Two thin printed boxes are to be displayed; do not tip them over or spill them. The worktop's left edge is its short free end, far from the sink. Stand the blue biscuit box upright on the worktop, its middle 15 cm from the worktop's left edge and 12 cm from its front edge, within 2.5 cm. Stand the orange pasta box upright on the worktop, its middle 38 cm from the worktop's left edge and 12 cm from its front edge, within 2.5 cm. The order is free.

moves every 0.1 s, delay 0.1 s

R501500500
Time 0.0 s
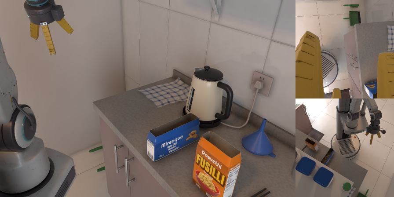C532 R419574456501594534571476566101e417509370

R506503499500501500500
R515508496500503500500
R526514493501506499500
R536519489502508499500
R543523487502510498500
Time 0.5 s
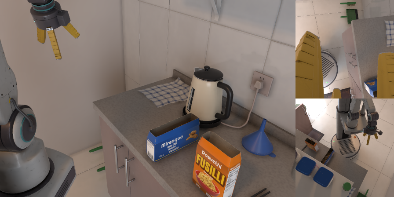C532 R428579453505594535576474560101e417509368

R547525486502511498500
R549525486501511498500
R549525485500511498500
R550525485499511498500
R551526484499511498500
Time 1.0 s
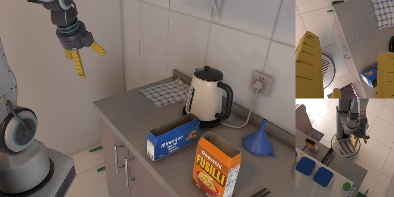C532 R448591447514593535584471545101e417509368

R551526484499511497500
R550526483500511497500
R550525483500510497500
R550525483500510497500
R550525483500509497500
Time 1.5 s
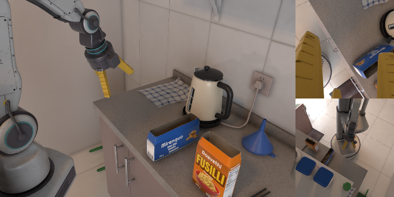C532 R474606439524592530591468527101e426510379

R550526483500509496500
R549526483500508497500
R549525483500508497500
R549525482499507497500
R548526482499506497500
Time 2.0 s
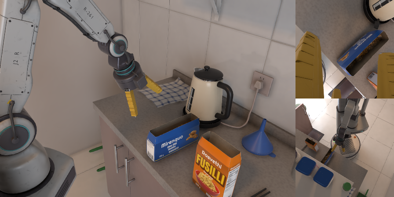C532 R496618432532591526592464515101e439514386

R546525483499506497500
R543523484499505498500
R536519487499504498500
R527514490
R517508493499501499500
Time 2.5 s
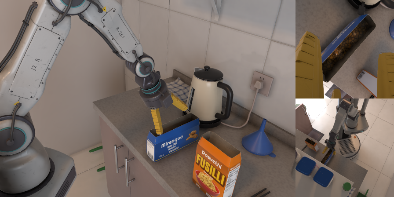C532 R518630425537590521592461507101e458524391

hold
hold
hold
R501502500
R504509503
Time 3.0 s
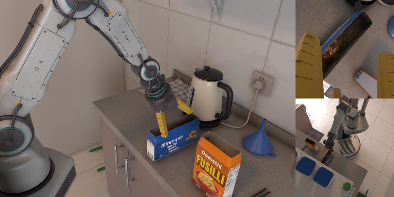C532 R520631424537590521592461507101e460525391

R507518506
R509525508
R510527509
R509524508501500499500
R507519506
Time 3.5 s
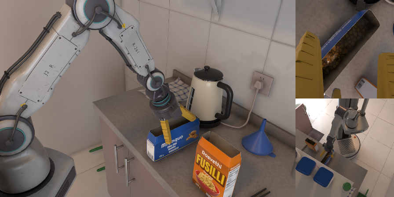C532 R524642427537591521592461507101e467531395

R505514505
R504511504
R502507502
hold
hold
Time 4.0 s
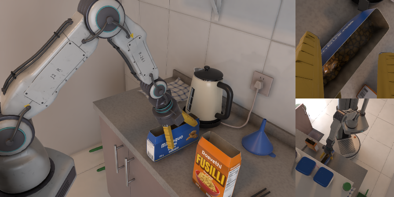C532 R526648429538590521591460507101e472537398

R500500500500500500460
R500500500500499500460
R500500500500499500460
R500500500500500500500
R500500500500500500460
R500500500500500500460
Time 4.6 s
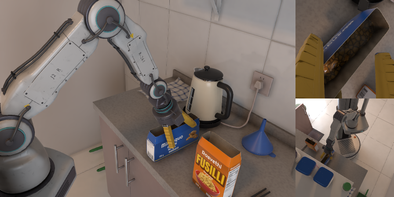C532 R526648429538590521591460508090e472537398

R499500500500500500466
hold
hold
hold
hold
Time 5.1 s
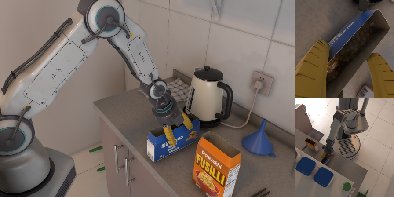C532 R526648429538590521591460508073e472537398

hold
R500493501
R499486500
R495481499
R492479497
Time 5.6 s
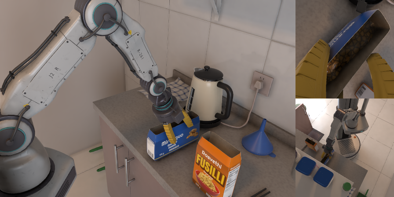C532 R526644428538590521591460508073e470535397

R491482497
R492488498
R496494500
hold
hold
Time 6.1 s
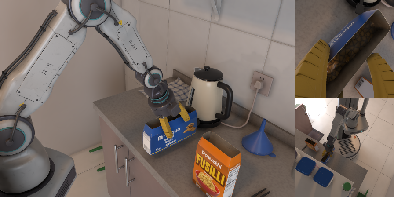C532 R522638427538590522591460508073e465530394

R499500500
hold
R498499502500499500500
R494499508500497500500
R487499516500495500500
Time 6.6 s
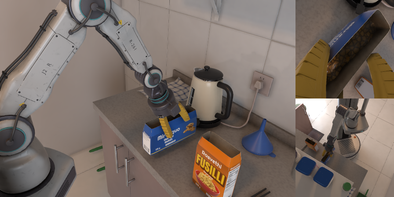C532 R521638428537590522591460509073e464530395

R478500527500492500500
R471500535500490500500
R467500542500488501500
R465499546500487501500
R464499548500486500500
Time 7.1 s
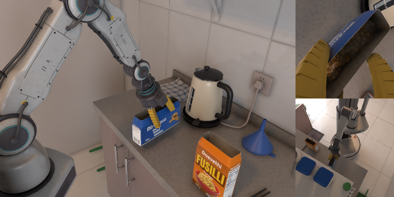C532 R507638446532590528588460526073e458529403

R464500548500486500500
R466500549500487500500
R467500550501488500500
R469500551501488500500
R472500552500489500500
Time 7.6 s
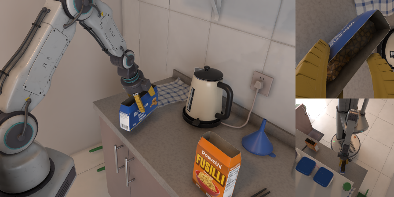C532 R492638469526590535580460544073e452532412

R474500552500490501500
R476501550501491500500
R479505544501492500500
R483511536501494500500
R490517521501496500500
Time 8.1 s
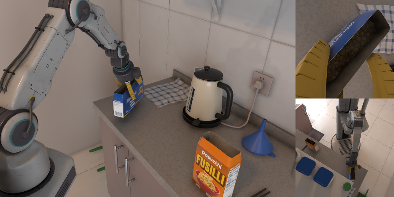C532 R480640494519590538572461557073e447540425

R496520508
R499517501
R499511499
R500505499
hold
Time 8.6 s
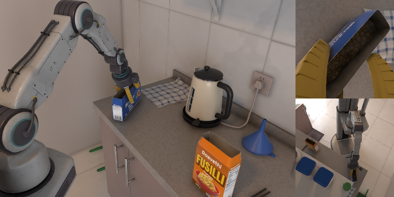C532 R478648498518590539570460559072e447547431

hold
R500502499500500500527
hold
hold
hold
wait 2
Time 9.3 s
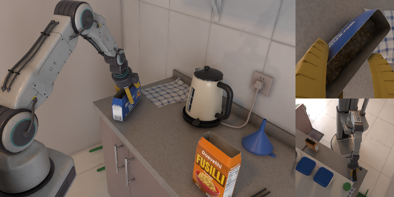C532 R478648498518590539570460559084e447547431

hold
hold
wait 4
R501499500
hold
hold
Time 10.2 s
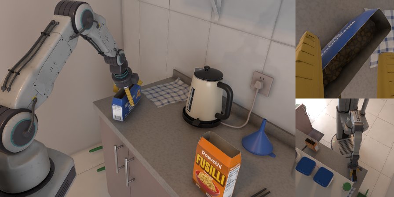C532 R478648498518590539570460559101e447547431

hold
R499490495
R497479490
R495469486
R496464482500501500500
R502464476499503501500
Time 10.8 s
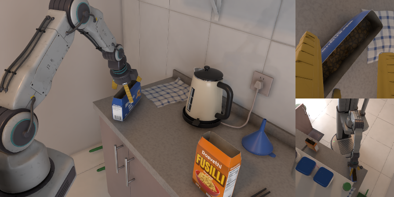C532 R477641494519590539570460559101e445541426

R510469469499506501500
R520480462500509501500
R529489458500511501500
R534494456500513501500
R535494456500514501500
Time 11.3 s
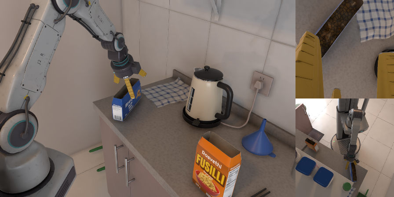C532 R484627477522590537578461549101e445528412

R535494455500514501500
R535494455500514501500
R535495455500514501500
R535495454500515501500
R535494454500515501500
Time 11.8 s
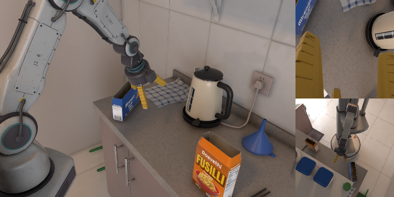C532 R501624454530590531588462528101e449523401

R535494454500515501500
R535494454500515501500
R535494454500515500500
R535494454500514500500
R535494454501514500500
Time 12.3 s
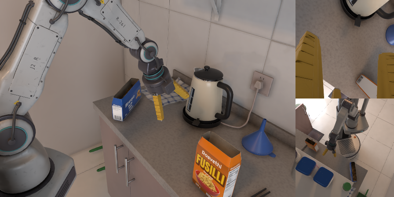C532 R518621431535591522593463502101e455522391

R534494453501515500500
R534494453500514500500
R533495455499513504500
R531495458498513509500
R527496462497511513500
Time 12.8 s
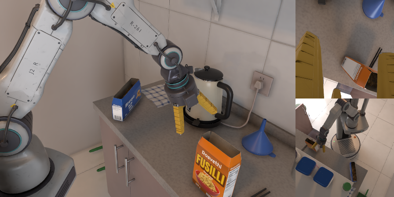C532 R536618408538592513591466478101e462524382

R523496466496509514500
R522496468497509514500
R521496469498509513500
R517497474499507509500
R513498481499505504500
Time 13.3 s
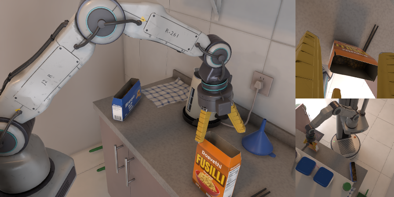C532 R550615389514599502591488461101e479537377

R507499490500503501500
R502499496
R499499500500500500500
hold
R499501501
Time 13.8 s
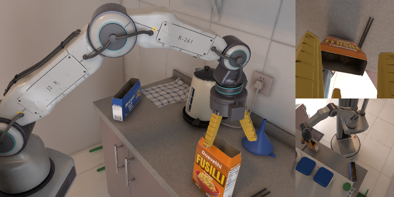C532 R552615385512599502590490458101e481539375

R500508501
R500515501
R499521501
R499522501
R499519500
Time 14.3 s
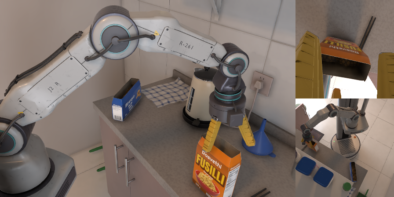C532 R552620385511599502590490458101e482541375

R500514500
R500511500
R500509500
R500505500
R499502501
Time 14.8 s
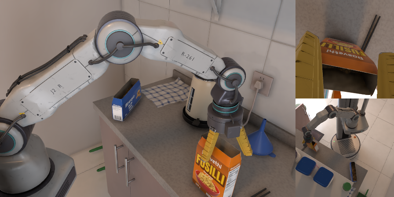C532 R553628384512599502590490458101e484543376

R499500501
R499500501500500500460
R500499501500500500460
R500500501500500500460
R499500501
hold
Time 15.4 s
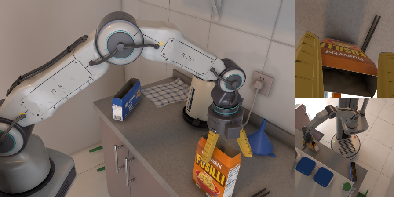C532 R553629384512599502590490458101e484543376

R499499501500500500460
R500499501500500500465
hold
hold
R500500501
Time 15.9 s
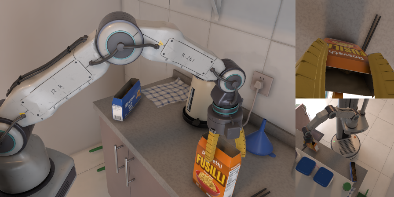C532 R552629384511599502590491458077e484543376

hold
hold
hold
hold
R499500503
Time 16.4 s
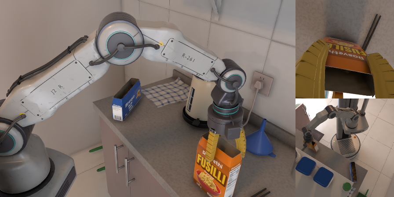C532 R552629384511599501590491458075e484543376

R499500504
hold
hold
R499495503
R499488503
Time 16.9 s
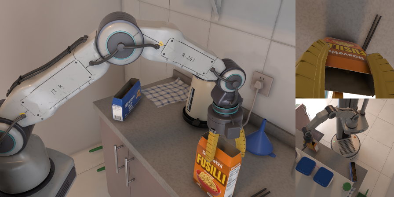C532 R552629384511599502590491458075e484543376

R500480502
R500477500
R499481500
R499485500
R499490500
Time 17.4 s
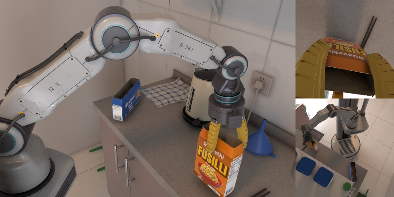C532 R552620385511599502590490458075e482541376

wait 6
R499499500
hold
hold
hold
R494498509500498500500
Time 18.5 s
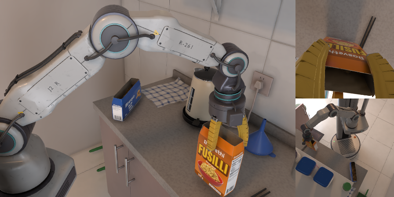C532 R552619385512599502590490458075e482540375

R488498518500496500500
R481498529500494501500
R477498537500492501500
R473498543500490501500
R471498546500489501500
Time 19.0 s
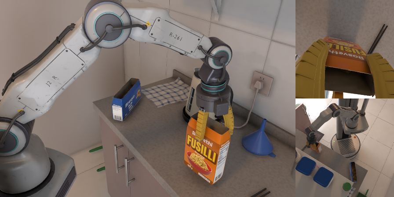C532 R544619398511599503594491467075e478536380

R470498548500488501500
R471498548500488501500
R471499547500488501500
R470499547500487501500
R470499548500487501500
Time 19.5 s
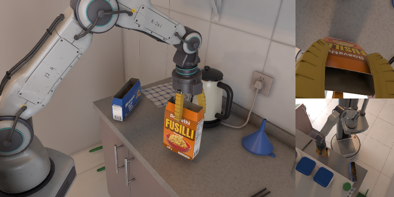C532 R527619425509600505599492491075e468532394

R470499548500487501500
R471500546500488501500
R473501544500489501500
R476505538500490500500
R481510531500492500500
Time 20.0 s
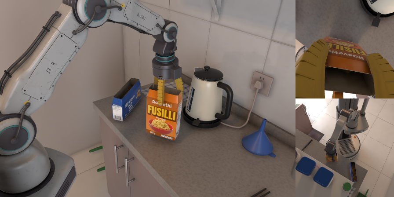C532 R514620446507600505599493511075e463533403

R489517517500495500500
R496520506
R499516499
R500510499
hold
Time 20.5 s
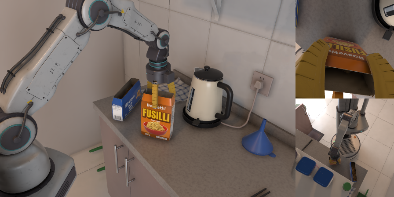C532 R510628453507600506598493517075e463537409

hold
R501502500500500500523
hold
hold
hold
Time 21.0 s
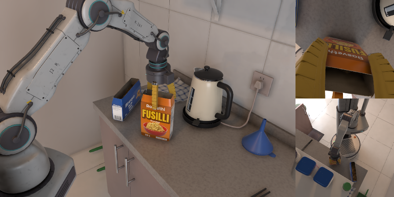C532 R510629453507600506598492517083e463537409

hold
R499500500
hold
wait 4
R500500499
hold
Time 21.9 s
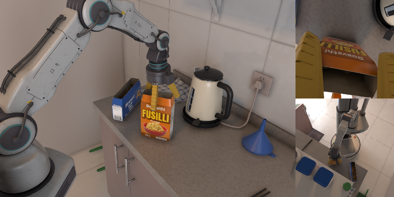C532 R510629453507600506598492517101e463537409

hold
hold
R500490500
R499480501
R498469501
R497465500501499498500
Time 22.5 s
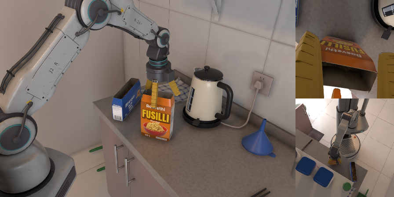C532 R510624453507600506598492517101e461534408

R496467498505499494500
R493475496508500491500
R491480494510500489500
R490481491510500489500
R485480486509500491500
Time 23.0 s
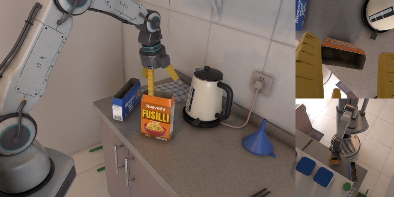C532 R507610451518597517596479516101e452524400

R481480483507500493500
R483483485504500495500
R488488489502500498500
R494494494
R498499498500500500500
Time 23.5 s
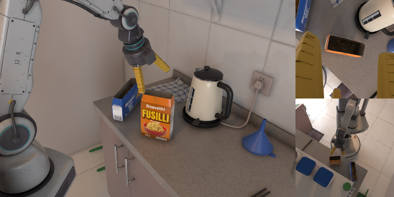C532 R499601443530591528593466513101e438514386

hold
hold
R500500501
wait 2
R501500501
hold
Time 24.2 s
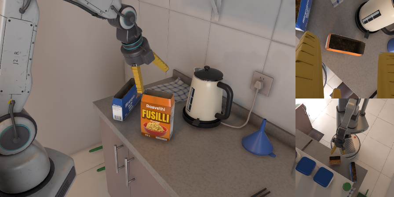C532 R499600443530591528593466513101e438514386

R500500501
hold
hold
hold
hold
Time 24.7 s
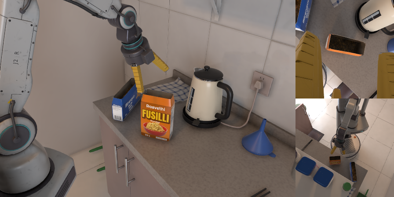C532 R499600443530591528593466513101e438514386

hold
hold
hold
hold
hold
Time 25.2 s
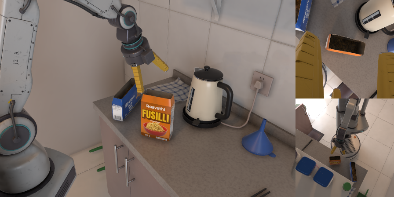C532 R499600443530591528593466513101e438514386

done
